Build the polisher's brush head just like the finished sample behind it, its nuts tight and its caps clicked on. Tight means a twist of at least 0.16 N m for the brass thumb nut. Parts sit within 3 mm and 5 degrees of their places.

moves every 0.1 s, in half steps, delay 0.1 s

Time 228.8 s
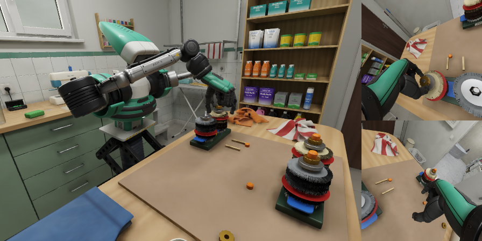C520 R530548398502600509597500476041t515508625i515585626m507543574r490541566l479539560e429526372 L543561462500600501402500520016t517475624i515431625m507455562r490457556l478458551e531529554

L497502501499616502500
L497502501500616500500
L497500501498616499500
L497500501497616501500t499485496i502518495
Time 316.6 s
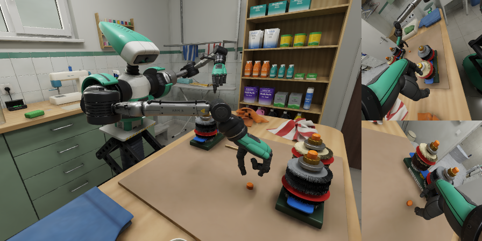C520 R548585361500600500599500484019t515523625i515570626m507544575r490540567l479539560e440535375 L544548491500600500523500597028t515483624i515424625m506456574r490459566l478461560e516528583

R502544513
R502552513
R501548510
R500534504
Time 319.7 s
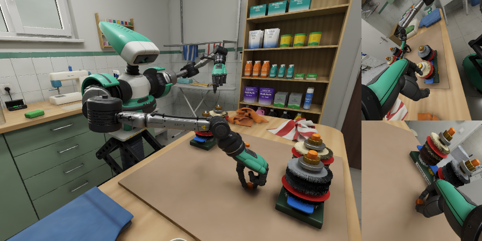C520 R548598364500600500599500485006t515531624i516561625m507544572r490540564l479539558e441540375 L544548491500600500523500597028t515483624i515424625m506456574r490459566l478461560e516528583

R500498500m500500497r500500497l501500497
R500488500t501512497m500500497r500500497
R499474502m500500497r500500497l500500498
R496456507
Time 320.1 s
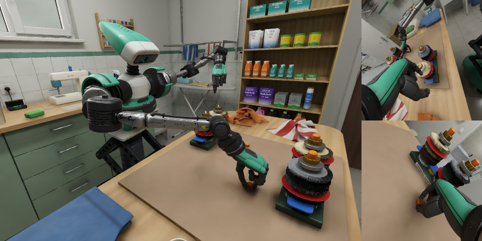C520 R548596364500600500599500485006t515531624i516561625m507544569r491540561l480539555e441539375 L544548491500600500523500597028t515483624i515424625m506456574r490459566l478461560e516528583

R495444513m500500497r499500497l500500498
R489436528
R484434546m500500497r500501498l500501498
R480430562e480460496
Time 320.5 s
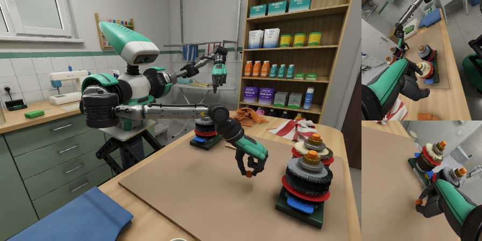C520 R547585369500600500599500485006t515531624i516561625m507544566r490540558l479540553e437534374 L544548491500600500523500597028t515483624i515424625m506456574r490459566l478461560e516528583

R477426567t502512497m500500497
R476424572m500501498r499501499l500501499
R476424572
R475426573
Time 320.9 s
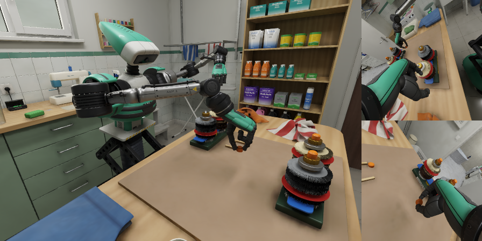C520 R542569383501600500599499485007t516531624i516561625m507545563r490541557l478541551e434526373 L544548491500600500523500597028t515483624i515424625m506456574r490459566l478461560e516528583

R475430575r500502499
R472438583500500500500e499460511
R471448589
R468462594
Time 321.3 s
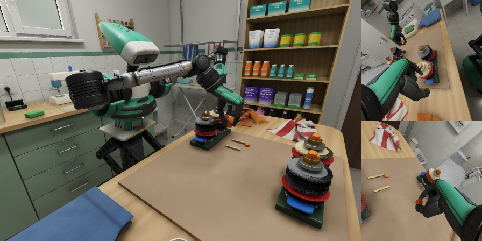C520 R536556399501600500599499484007t516531624i516561625m507545563r490543556l478542551e432519375 L544548491500600500523500597028t515483624i515424625m506456574r490459566l478461560e516528583

R469474597
R468488599
R468496599
R469498593e515474518
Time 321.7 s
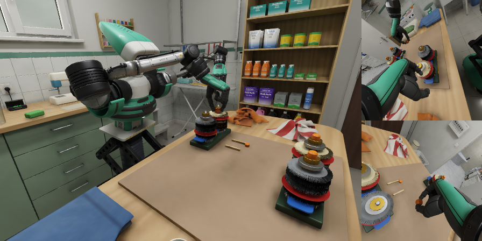C520 R529551420501600500599499484007t516531624i516561625m507545563r490543556l478541551e434515377 L544548491500600500523500597028t515483624i515424625m506456574r490459566l478461560e516528583

R473498581
R481500558
R488502534
R494500515
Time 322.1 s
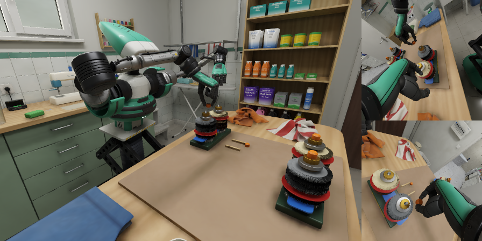C520 R524551435500600500599500484007t516531624i516561625m507545563r490543556l478541551e437511380 L544548491500600500523500597028t515483624i515424625m506456574r490459566l478461560e516528583

hold
hold
hold
R500504509
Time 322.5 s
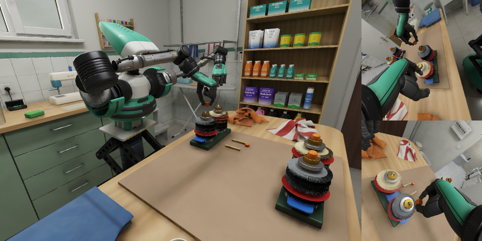C520 R524551436500600500599500485007t516531624i516561625m507545563r490543556l478541551e438511380 L544548491500600500523500597028t515483624i515424625m506456574r490459566l478461560e516528583

R498510517
R496516520
R497520519
R498522512
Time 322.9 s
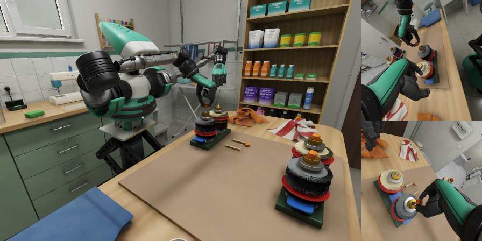C520 R523554440500600500599500485007t516531624i516561625m507545563r490543556l478541551e439511381 L544548491500600500523500597028t515483624i515424625m506456574r490459566l478461560e516528583

R500522504
R500520500
R498516499t500509498i501492498
R498510499t500503499i500497499
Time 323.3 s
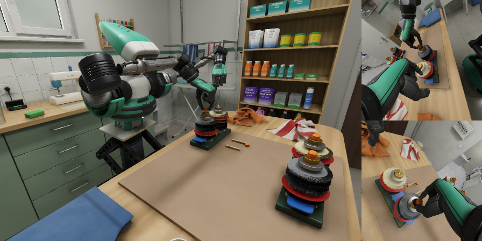C520 R523558440500600500599500485007t516531624i515561625m507545563r490543556l478541551e440513381 L544548491500600500523500597028t515483624i515424625m506456574r490459566l478461560e516528583

Rt500499500i500501500
Ri500501500
Rt501498500i500501500
Rt501498500i500502500
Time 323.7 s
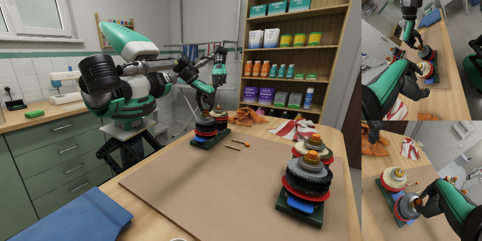C520 R523559440500600500599500485010t515529625i515563626m507545563r490543556l478541551e440513381 L544548491500600500523500597028t515483624i515424625m506456574r490459566l478461560e516528583

Rt500494500i500506500m500500502r500499501l500499501
Ri500507500r500499502l501498503
R499492502m499499506r500498506l501498505
R499482502m499500506r500499504
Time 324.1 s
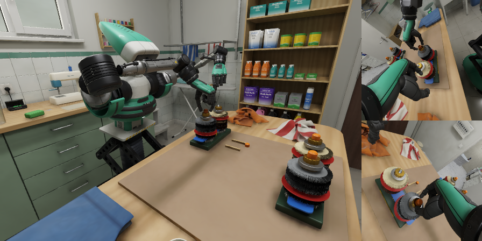C520 R523559440500600500599500485018t515524625i515570626m507545565r490541559l479540554e440513381 L544548491500600500523500597028t515483624i515424625m506456574r490459566l478461560e516528583

R488476500m499500506
R472478501r500500502l500500502e480488496
R467488502m500500502e476488494
R473498503m500500502r500500502l500500502
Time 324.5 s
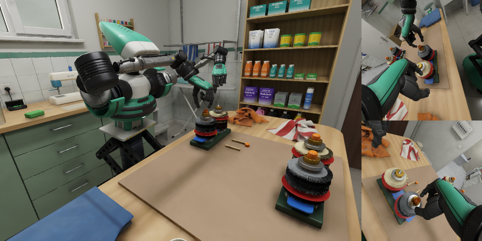C520 R519555440500600500599500485019t515524624i515571626m506545571r490541562l479539557e437511380 L544548491500600500523500597028t515483624i515424625m506456574r490459566l478461560e516528583

R486508501r500500502l500500502
R495514502r500500502
R500518500m500499501r500500502
R500518500l501500501
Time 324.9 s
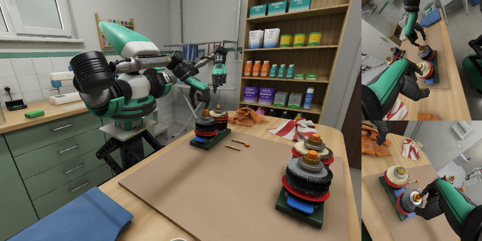C520 R517556441501600500599499485019t515523624i515570625m506544573r490541565l478539559e436511379 L544547491500600500523500597028t515483624i515424625m506456574r490459566l478461560e516528583

R498518499m500499501r500499501
R498518499m500500501
Rr500500501
hold
hold
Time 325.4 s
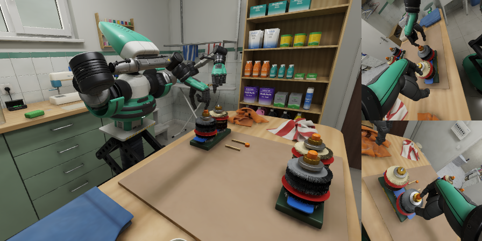C520 R517556441502600500599498484018t515523624i515570625m506544574r490540566l479539560e436512379 L544548491500600500523500597028t515483624i515424625m506456574r490459566l478461560e516528583

R501508498
R505496498
R529484489504498505500i499500500
R560470478509496500500
R585470470512494500500e531512510
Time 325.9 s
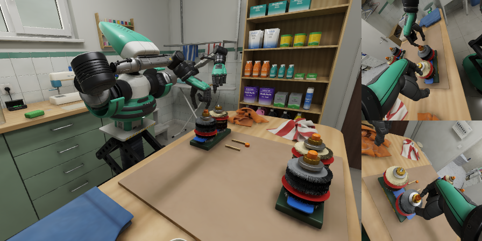C520 R521554439500600502599500485019t515523624i515571625m506544574r490540566l479539560e438512380 L544548491500600500523500597028t515483624i515424625m506456574r490459566l478461560e516528583

R598480463514492499500e538514514
R601506462515492497500e542528512
R595534464515492497500e546540512
R585564470514492499500e543552510
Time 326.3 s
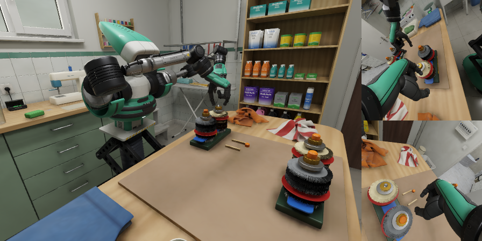C520 R542552432500599512600501491019t515523624i515570625m506544574r490540566l479539560e447518383 L544547491500600500523500597028t515483624i515424625m506456574r490459566l478461560e516527583

R575580473514492496500e535552508
R569590474514492496500
R566590475514492496500
R563590478513494498500
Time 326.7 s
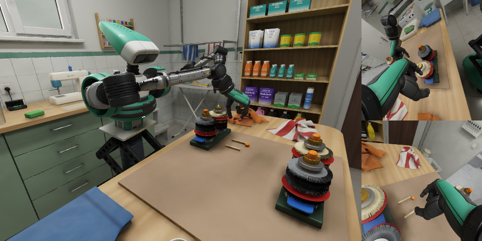C520 R558569427500597522600501497019t515523624i515570625m506544574r490540566l479539560e455530386 L544547491500600500523500597028t515483624i515424625m506456574r490459566l478461560e516527583

R558582477513494498500
R545564484510496499500
R529542489505498498500
R515520494
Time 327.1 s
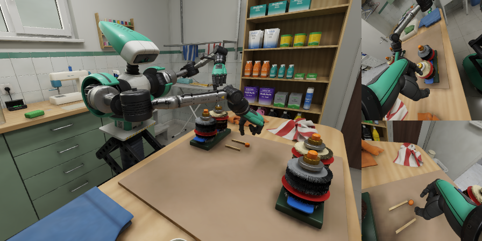C520 R568583424499595530600501501019t515523624i515570625m506544574r490540566l479539560e461539390 L544548491500600500523500597028t515483624i515424625m506456574r490459566l478461560e516527583

R504506497501500498500
hold
hold
R500510509
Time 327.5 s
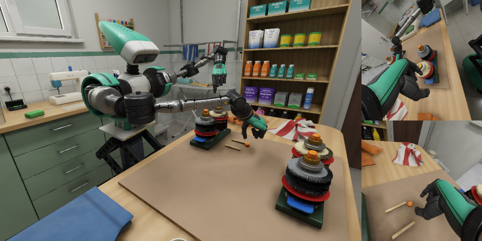C520 R570586423499595531600500502019t515523624i515570625m506544574r490540566l479539560e462541392 L544547491500600500523500597028t515483624i515424625m506456574r490459566l478461560e516527583

R499522518
R498536529
R497546530e504510502
R499544522
